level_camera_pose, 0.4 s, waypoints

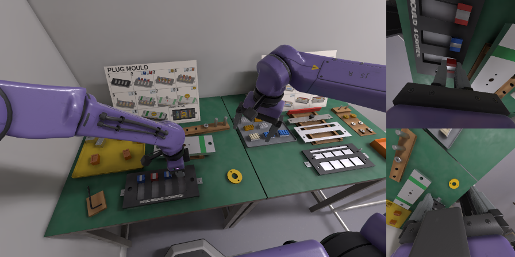R 189 375 328, 0 100 0, 86 0 -51, 94. L -49 536 271, 9 100 1, -16 0 99, 21. Base. Camera 596, 0 74 67, 100 0 0
R547594332500600500586500449094 L488634318509600501484500599021 B500500500

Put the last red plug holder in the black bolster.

L488637318509600501484500599000
